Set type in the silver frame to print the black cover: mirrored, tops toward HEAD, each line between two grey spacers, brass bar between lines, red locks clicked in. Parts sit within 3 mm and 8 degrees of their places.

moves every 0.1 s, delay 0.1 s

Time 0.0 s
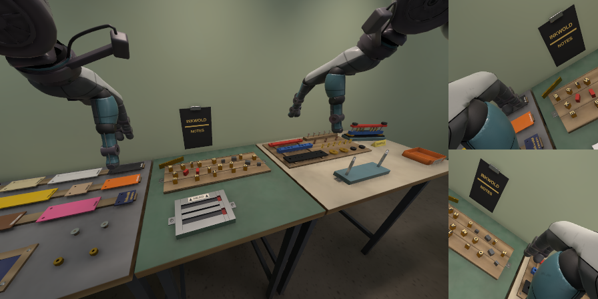C529 R563531353500600500465500594119t521486652i530630654m506630655e664519273 L439539329499600500534500406119t522514652i530370654m506370654e353514245

hold
R500498500 L500498500e500503502
R500493500e500491497 L500493500e500508507
R500487499e501482495 L500487499e502508510
R500481499e501475494 L500481499e503504510
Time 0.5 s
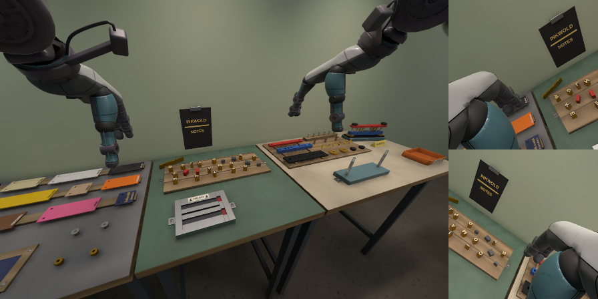C529 R562530354500600500465500594119t521486652i530630654m506630655e664518273 L439538330499600500534500406119t522514652i530370654m506370654e353516247

R500476499e500470493 L500476499e504499509
R501477499e500471493 L501477500e505498509
R500477500e500471493 L501478500e505494507
R500482501501500500500e500476495 L500482500e503492504
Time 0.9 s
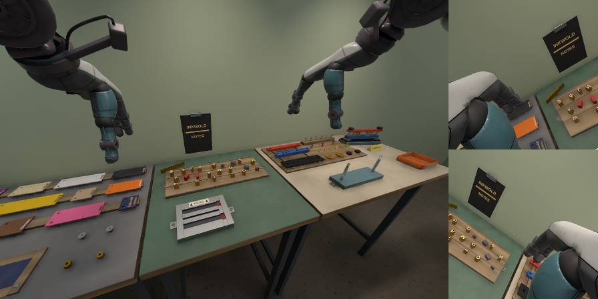C529 R562529355500600500465500594119t521486652i530630654m506630655e663515272 L439537331500600500534501406119t522514652i530370654m506370654e354525253

R500482500e501477495 L499482500e503491503
R500480500e501475495 L500480500501500500500e503489503
R500477500e500472495 L501478500e504488503
R500478500e500472495 L500478500e504488504
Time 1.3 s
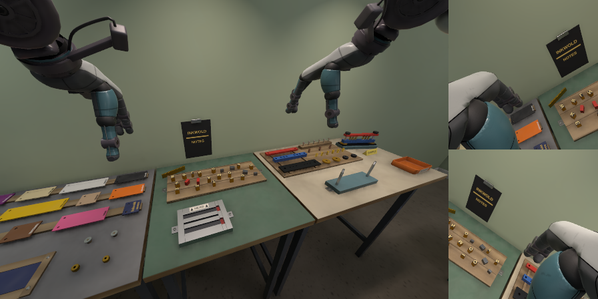C529 R561529357500600501465499594119t521486652i530630654m506630655e662512272 L438537333500600501534501406119t522514652i530370654m506370654e354530256

R500478500e500472495 L500478501e504487504
R500479500e500472495 L500478500e504486503
R500477500e500471494 L500478500e504486503
R500477500e499472494 L500477500e504486503
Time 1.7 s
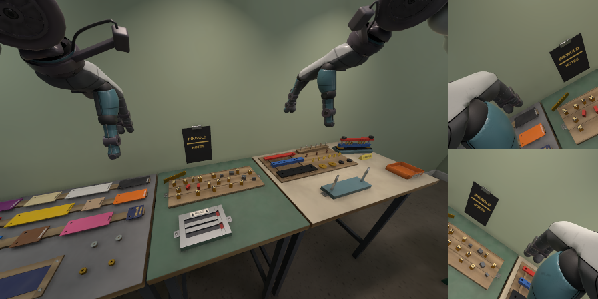C529 R560529359500600501465499594119t521486652i530630654m506630655e661509272 L437537335500600501534501406119t522514652i530370654m506370654e355534259

R500481499e500477496 L500482500500500501500e504489502
R500481500e500476496 L500481500e504488502
R500481501e500474495 L500481500e504488501
R500481500e500472494 L500481500e505490502
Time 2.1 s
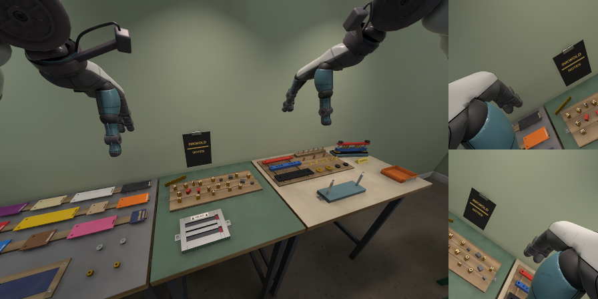C529 R560529361500600501465499594119t521486652i530630654m506630655e660507272 L436537337499600501534502406119t522514652i530370654m506370654e356537262

R500482500e500472495 L500483500e505492502
R500485501e500472495 L500486501e505493500
R500492501499500500500e500479497 L500493501499500500500e505500501
R500498501e500489499 L500499501e504507505
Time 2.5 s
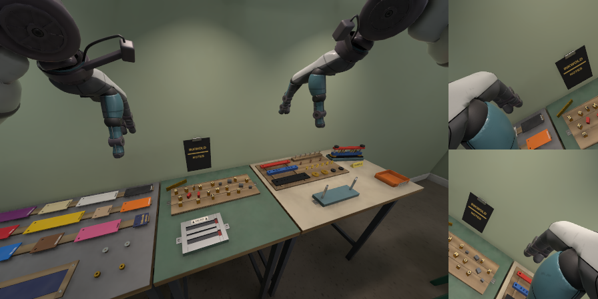C529 R559531364500600501465499594119t521486652i530630654m506630655e659504273 L435540340499600501534502406119t522514652i530370654m506370654e357542266

R500502502 L500503501
hold
L500497500500500500500
hold
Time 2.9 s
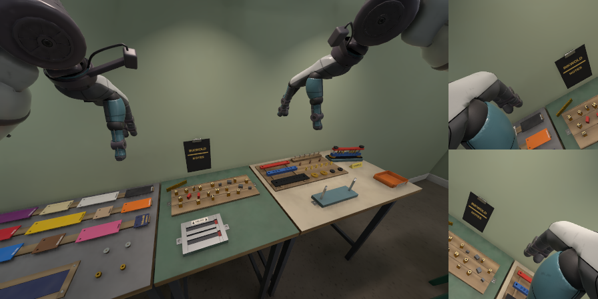C529 R558534366500600500465500594119t521486652i530630654m506630655e658503273 L435542341499600500534501406119t522514652i530370654m506370654e358547267

L500498499
Ri499500500m500492500
Ri496500500m500468494
Ri493500499m501438471
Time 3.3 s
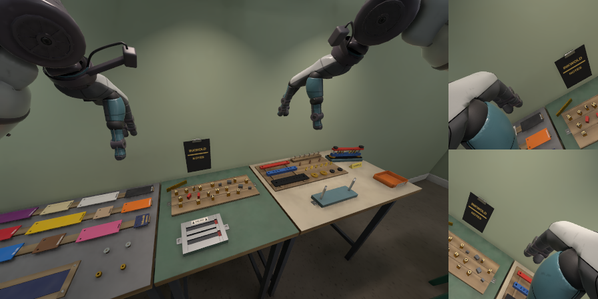C529 R558533366500600500465500594119t521486652i530630654m506629655e658503274 L435542342499600500534500406119t522514652i530370654m506370654e358546268

Ri493500499m502436445
Rm502461452
Rm502487473
Rm501497491
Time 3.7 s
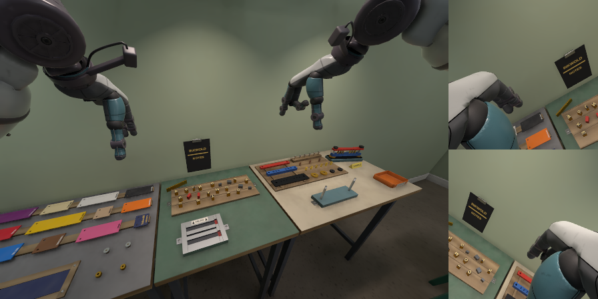C529 R558533366500600500465500594086t521486652i522629653m508556602e658503274 L435542342499600500534500406119t522514652i530370654m506370654e358546268

Rm501499493
hold
Rm500500497
hold
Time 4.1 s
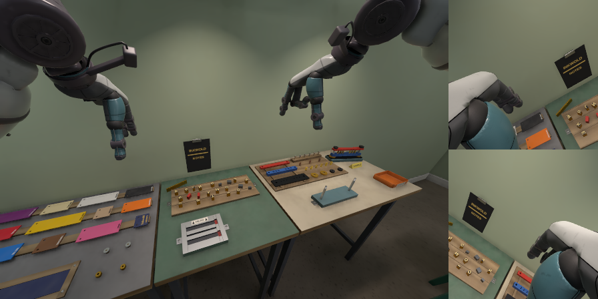C529 R558533366500600500465500594085t521486652i522629653m509555593e658503273 L435542341499600500534500406119t522514652i530370654m506370654e358546268

R501501500
R503503501500501501500
R505504502500502501500
R506506502499502501500e503505498
R507508502499503501500e503506498
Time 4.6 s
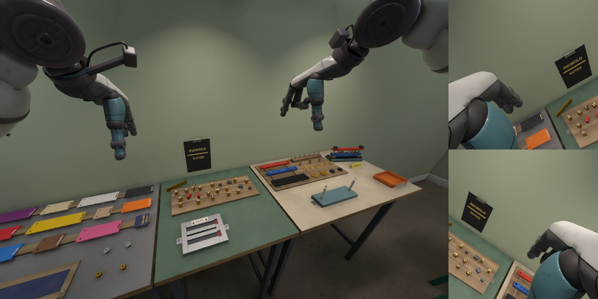C529 R559534366499600500467499594085t521486652i522629653m509554593e659505274 L435542341499600500534500406119t522514652i530370654m506370654e358546268

R508510503499503502500e504509497
R509511504499503502500e505512498
R510513505499504502500e506515499
R511515505499505503500e506516498
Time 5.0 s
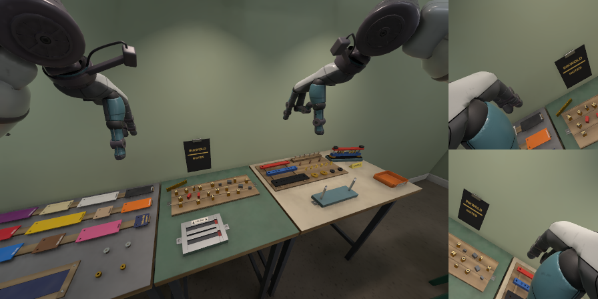C529 R563538367496600499471500596085t521486652i522629653m509554593e661509273 L435542341499600500534500406119t522514652i530370654m506370654e358546268

R510518505498504503500
R509519505498504503500
R508521506498505503500e505520501
R506523506498505503500e504519501
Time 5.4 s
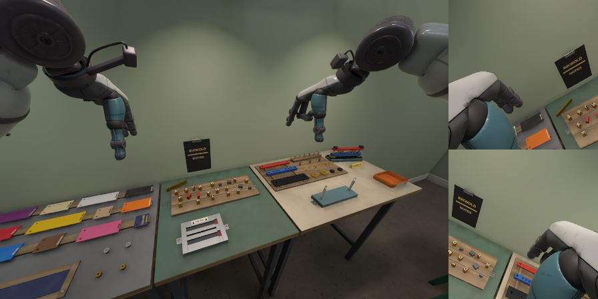C529 R566546369492600497477501597085t521486652i522629653m509554593e663518273 L435542341499600500534500406119t522514652i530370654m506370654e358546268

R504524505498504503500e503521503
R502527505498504503500e503526505
R500527506498504503500e501525507
R496529506497504503500e500527510
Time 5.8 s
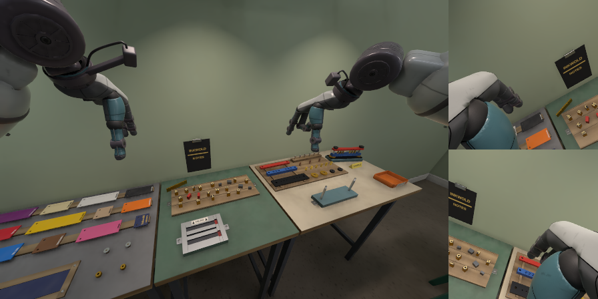C529 R568556372486599495483503599085t521486652i522629653m509554593e665527274 L435542341499600500534500406119t522514652i530370654m506370654e358546268

R492529506497503503500e499526511
R489529505497502503500e497525513
R485530505498502502500e495527515
R481528505498502502500e494527517
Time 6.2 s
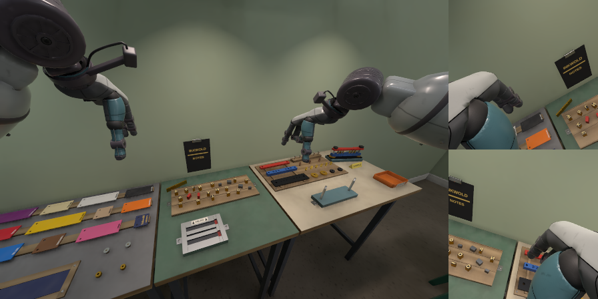C529 R565568374481598491487507599085t521486652i522629653m509554593e664538278 L435542342499600500534500406119t522514652i530370654m506370654e358546268

R478529504498501502500e492526519
R476527504498500502500e490522520
R472527502498500501500e487521523
R469524502499499501500e485518524
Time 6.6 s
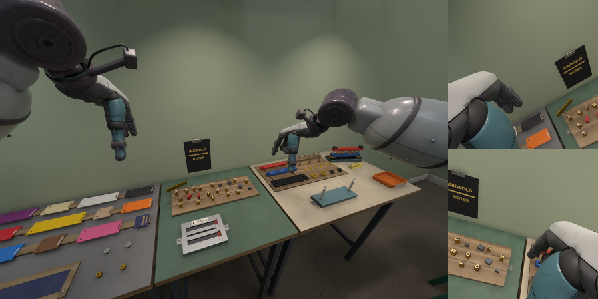C529 R557581376478597488489510599085t521486652i522629653m509554593e661549286 L435542342499600500534500406119t522514652i530370654m506370654e358547268

R467523502499499500500e484515525
R467523501499499500500e483513525
R465520499500498500500e482512525
R465518498500497499500e482508525
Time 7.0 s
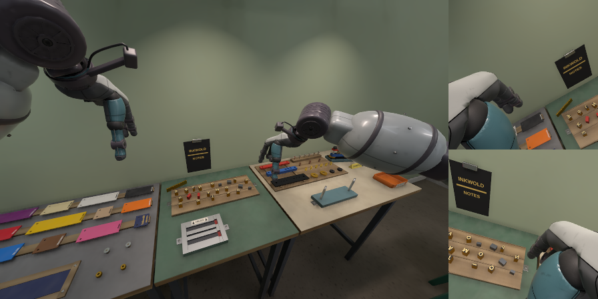C529 R543590377478596486488512598085t521486652i522629653m509554593e655556297 L435542342499600500534500406119t522514652i530370654m506370654e358547268

R465516498501497499500e482505524
R465514498501498498500e481501525
R466513497502497498500e478501525
R467512496502497497500e479498524
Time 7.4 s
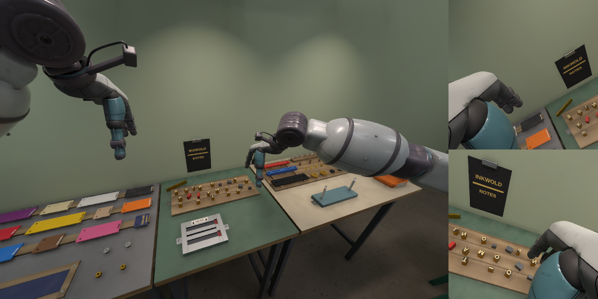C529 R529597376480597485484512598085t521486652i522629653m509554593e647558307 L435542341499600500534500406119t522514652i530370654m506370654e358546268

R469511495502497497500e481496522
R471509496503497497500e481493521
R473509496503497497500e480493520
R475507496503497497500e480490519
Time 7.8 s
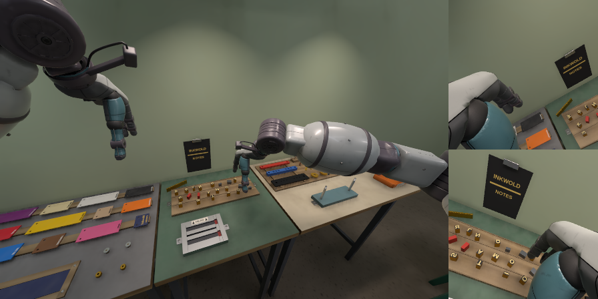C529 R516602375485598487480510598085t521486652i522629653m509554593e638557317 L435542341499600500534500406119t522514652i530370654m506370654e358546268

R478507496503497497500e481490517
R480506496503498496500e483490516
R483504497503498496500e482489515
R485504497504498497500e485488512
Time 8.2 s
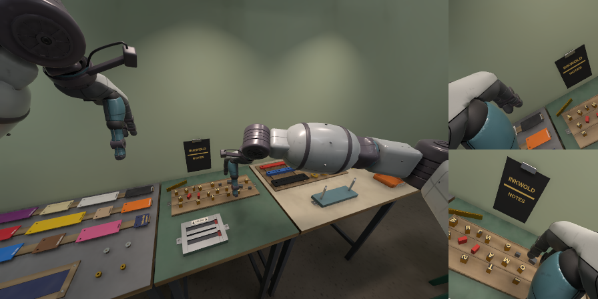C529 R506605373491599491477507597085t521486652i522629653m509554593e630553325 L435542341499600500534500406119t522514652i530370654m506370654e358546268

R487504497503498497500e486488511
R489503498503498497500e486488510
R490503499503498497500e487490509
R492501499503499498500e489491507
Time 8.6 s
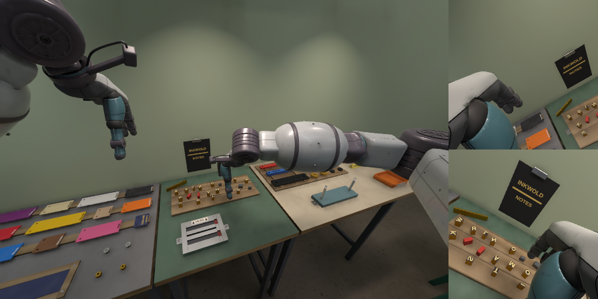C529 R501607372496600495474504597085t521486652i522629653m509554593e624548330 L435542341499600500534500406119t522514652i530370654m506370654e358546268

R494502499502499498500e493492505
R495502499502499498500e492493505
R496500500e493493504
R497502499501500499500e496496503
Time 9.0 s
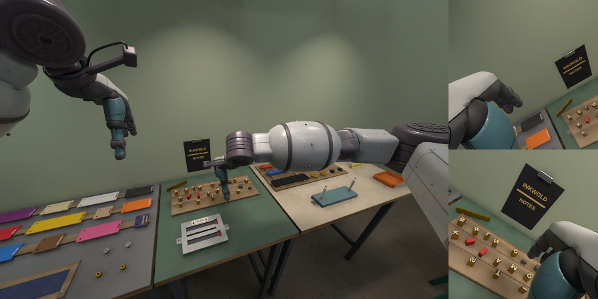C529 R498608372499600499473501596085t521486652i522629653m509554593e621544332 L435541341499600500534500406119t522514652i530370654m506370654e358546268

hold
hold
hold
hold
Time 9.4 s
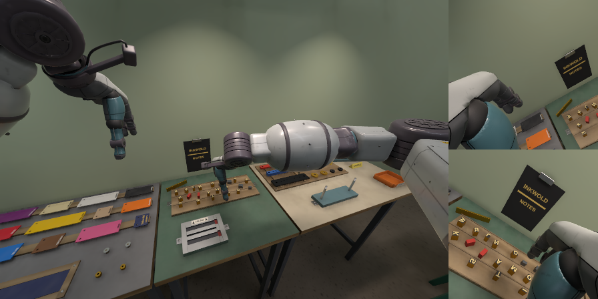C529 R497608372500600500473500596085t521486652i522629653m509554593e620543333 L435541341499600500534500406119t522514652i530370654m506370654e358546268

hold
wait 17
R502501502500497500500t500501500i500493502 L497500498e496496494
R505502505500494500500t500504501i500489502 L493499495e492491488
R511504509501490500500t500507501i500486501 L487497490e486487479
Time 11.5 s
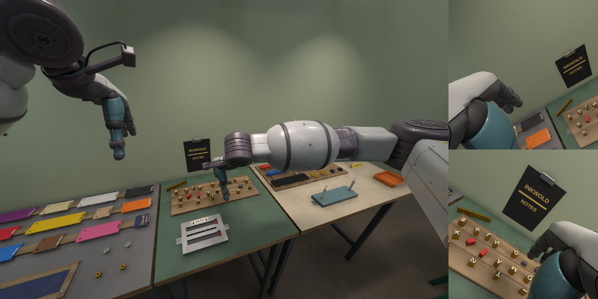C529 R497608373500600500470500595082t522487652i522626654m509554593e620543332 L434542341499600500534500406119t522514652i530370654m506370654e357546267

R516508512501486500500t500509501i500488500 L482496486e482483471
R522510517501481501500t500511501i500490500 L474493481e477476458
R525512520500478501500t500511500i500490500 L468492476e474473447
R527515522500476501500t500511500i500489500 L462492472e474475439
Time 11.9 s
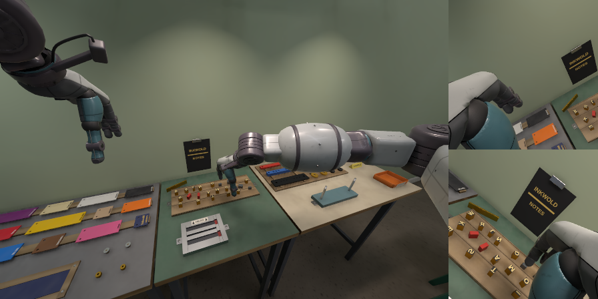C529 R503611377500600501453499588066t522497653i522611654m509554593e628544327 L427540336499600500534500406119t522514652i530370654m506370654e350539255

R527517522500475501500t500511500i500489500 L459491470e478485441
R527517522500476501500t500511500i500489500 L459491471e482497447
R527517522500476501500t500511500i500489500 L460492472e486503452
R527518522500477501500t500510500i501489500 L461493473
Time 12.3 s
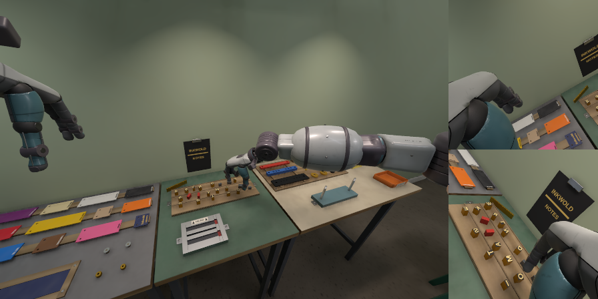C529 R516618388499600501423498563042t522512653i522596654m509554593e637545320 L409536323499600500534501406119t522514652i530370654m506370654e340532231

R525515522500477502500t500510500i501489500 L462491473
R525516522500477501500t500510500i501490500 L461492471
R526516522500476501500t500510500i500496500e495520504 L459492470
R524515521500477501500t500510500i500497500 L460492472
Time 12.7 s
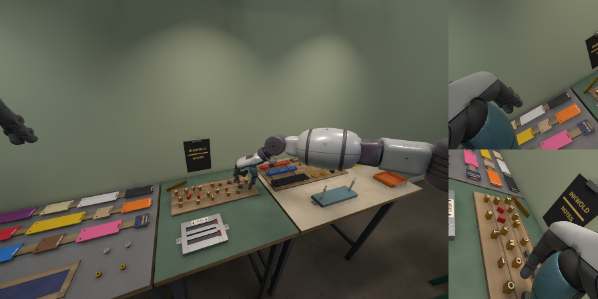C529 R526624396497600501408497538026t522523653i523584655m509554593e638549318 L394533312499600500534500406119t522514652i530370654m506370654e336535212

R522515518500479501500t500501500 L463493474
R517512515500483501500t501514497i503483496m500500498 L469493478e500501465
R512511510500488500500t500502500i500499500m499500500 L475495482e501500471
R506507506500493499500t499504500m500500501 L483496487
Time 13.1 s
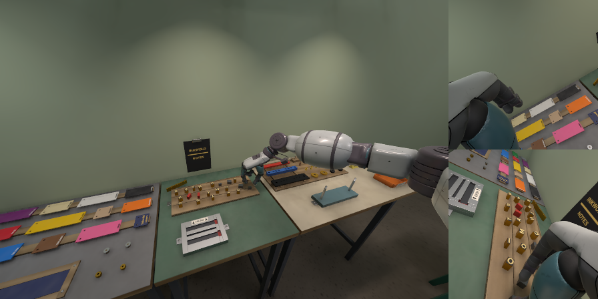C529 R536631404495600500400495507009t522535652i524574653m509554592e635556321 L377530301499600500534500406119t522514652i530370654m506370654e335537194

R503505503t501512497i501492498m500500499 L489498492
R501502501t499501500i499504501m501500500 L495499497
L498500499
Rt499493502m500500501
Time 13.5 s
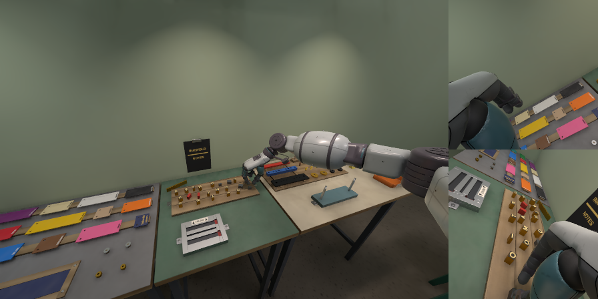C529 R537633405496600500400496503004t522540652i524575654m509554592e633557322 L373529298499600500534500406119t522514652i530370654m506370654e335537189

hold
hold
R500502500
R499505501
R499509501500501501500
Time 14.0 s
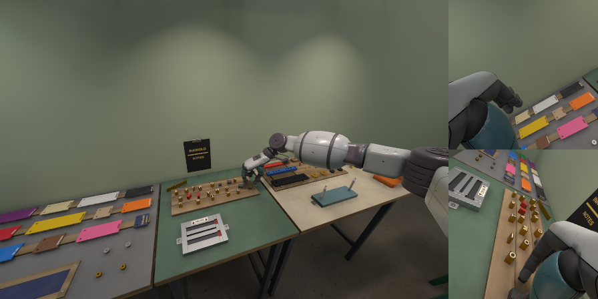C529 R537633405496600500400496503012t521535653i523581655m509554593e633557322 L373529298499600500534500406119t522514652i530370654m506370654e335537188

R499512501
R500513501
R500512500
R500509500
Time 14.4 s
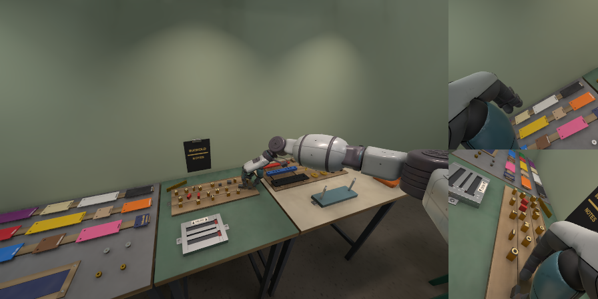C529 R536637405495600500400495504012t521535653i523581655m509555593e632559323 L373529298499600500534500406119t522514652i530370654m506370654e335537188

R500506500
R500504500
hold
hold
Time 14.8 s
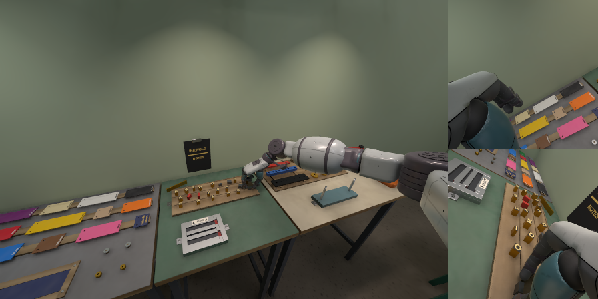C529 R536640405495600500400495504012t521535653i523581655m509555593e632560323 L373529298499600500534500406119t522514652i530370654m506370654e335537188

hold
Rt500503500i500497500
Rt500506500i501494500
hold
Rt500505500i501494500
Rt500505500i500494500
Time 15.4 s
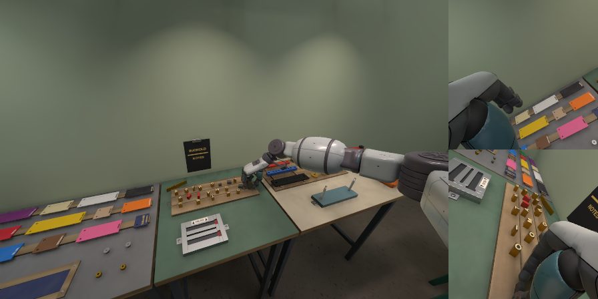C529 R536640405495600500400495504005t521540653i524576655m509554593e632560323 L373529298499600500534500406119t522514652i530370654m506370654e335537188

Rt500502499i500497499m500500499
R500499500m500500498
R500495500m500500497
R500489500m500500497
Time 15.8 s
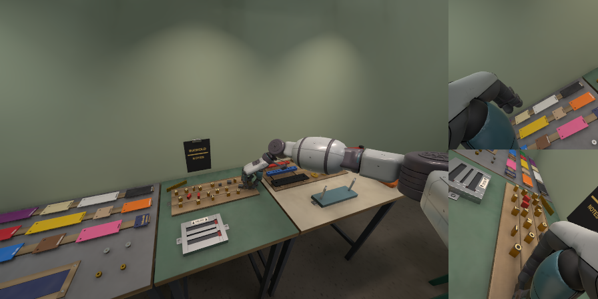C529 R536640405495600500400495504004t521540653i524575655m509555592e632560323 L373529298499600500534500406119t522514652i530370654m506370654e335537188

R499481499m500500497
R497478497500502499500e504489498
R491480493500505499500e505489497
R484487487500508499500e506490496
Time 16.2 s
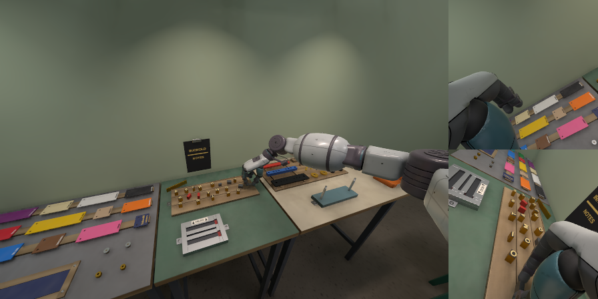C529 R536634405495600500400495505004t521540653i524575655m509555589e633558322 L373529298499600500534500406119t522514652i530370654m506370654e335537188

R476495481500512499500e506491496
R470499476500516499500
R466499472500518499500
R464499470500519499500
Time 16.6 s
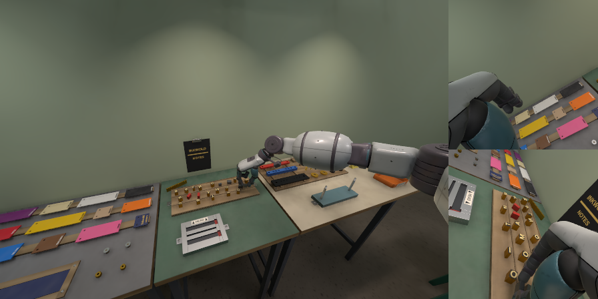C529 R527630397497600500402497522004t521540653i524575655m509555588e635554320 L373529298499600500534500406119t522514652i530370654m506370654e335537188

R463500469500520498500
R463500469499520498500
R462500469499520498500e489512509
R460500468499521498500e483522512
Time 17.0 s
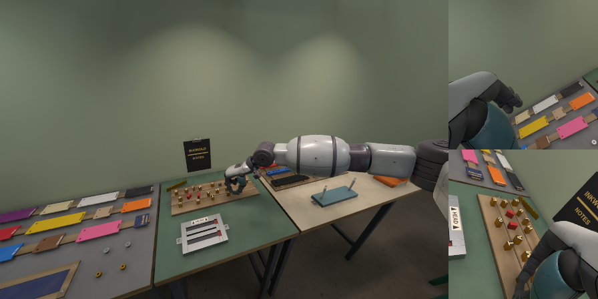C529 R511630385500600500412500548004t521540653i524575655m509555588e633552322 L373529298499600500534500406119t522514652i530370654m506370654e335537189

R458500467500523499500
R457499466500523499500
R457500465499523499500
R457499466499523498500e452513528
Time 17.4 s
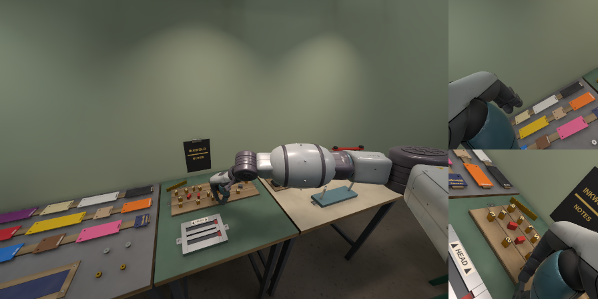C529 R494631371502600498431503573004t521540653i524575655m509555588e623560329 L373529298499600500534500406119t522514652i530370654m506370654e335537188

R457501466499523498500e444511529
R458501466498523498500e439513527
R462503468498521498500e440513523
R467505473499518498500e445513518
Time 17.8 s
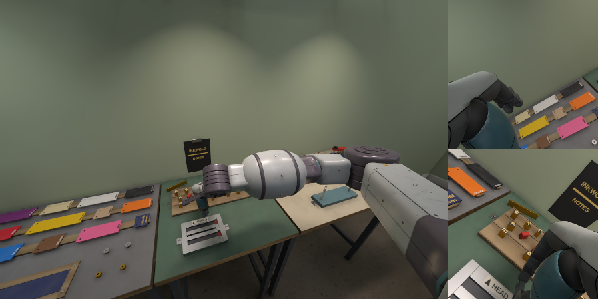C529 R478630358502600495455505589004t521540653i524575655m509555588e602566341 L373529298499600500534500406119t522514652i530370654m506370654e335537188

R474505479499514499500e455511512
R482506485499509499500
R490505491499505499500
R496504496
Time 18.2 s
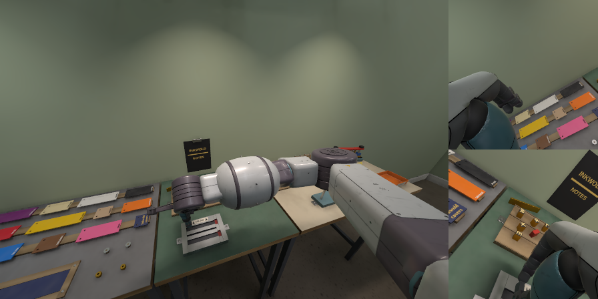C529 R465632347502600492479508597004t521540653i524575655m509555588e583570346 L373529298499600500534500406119t522514652i530370654m506370654e335537189

R499502499500501500500
hold
hold
hold
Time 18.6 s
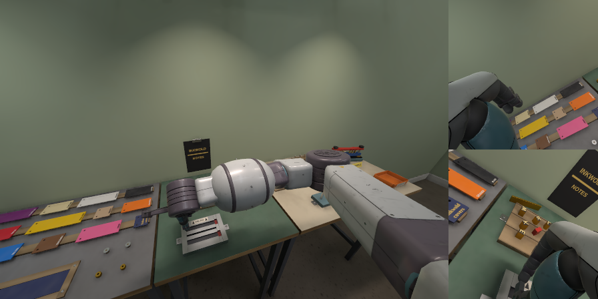C529 R463633346502600492481508598004t521540653i524575655m509555588e581572347 L373529298499600500534500406119t522514652i530370654m506370654e335537188

R501504500
R501509500499501499500
R501510500
R500508500
R500505500
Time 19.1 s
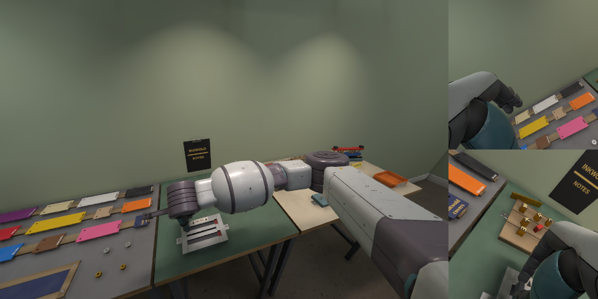C529 R464636346503600491482509598004t521540653i524575655m509555588e581573346 L373529298499600500534500406119t522514652i530370654m506370654e335537188

R500504500
R499503501
R499503502501500500500
R500501501504500501500
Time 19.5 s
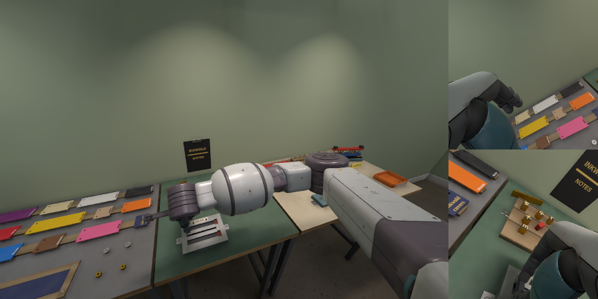C529 R464638346503600491482509598004t521540653i524575655m509555588e581574346 L373529298499600500534500406119t522514652i530370654m506370654e335537189

R501501498507500502500
R501501496509500503500e501501499
R501502496509500503500
R501501497506500502500
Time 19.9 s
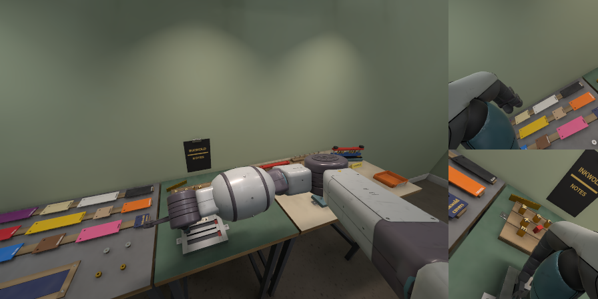C529 R464639346501600500482501598004t521540653i524575655m509555588e581575346 L373529298499600500534500406119t522514652i530370654m506370654e335537188

hold
R500501500
hold
Rt501501500i500499500
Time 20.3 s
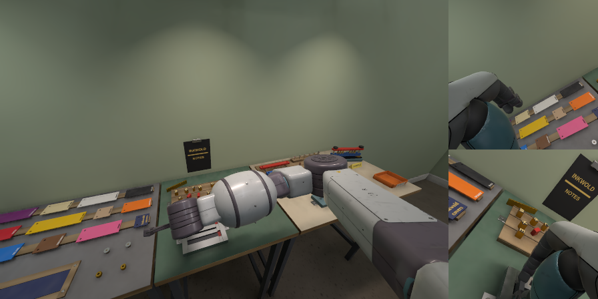C529 R464639346499600505482495598004t521540653i524575655m509555588e581576346 L373530298499600500534500406119t522514652i530370654m506370654e335537188

hold
Rt500499500i500501500
hold
Rt500498500i500501500
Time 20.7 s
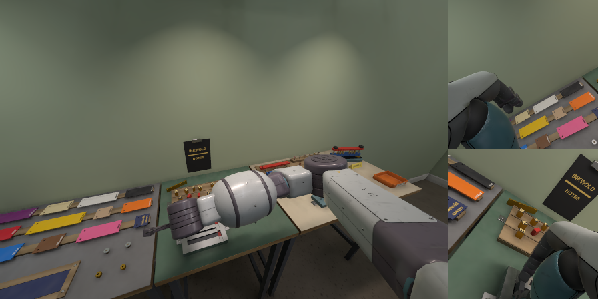C529 R464639346499600505482495598004t521541653i524576655m509555588e581576346 L373530298499600500534500406119t522514652i530370654m506370654e335537188

Rt500498500i500501500
Rt500495500i500503499
Rt500494500
Rt500493501i499503500
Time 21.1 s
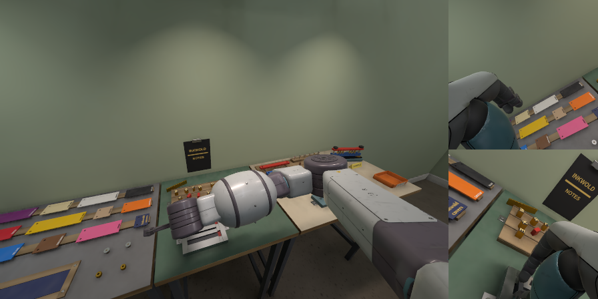C529 R464639346499600505482495598005t521540652i524577655m509555588e581576346 L373530298499600500534500406119t522514652i530370654m506370654e335537188

hold
R500499500t500500501i499502500m500500502
R500496500i500501500m500500503
R500491501
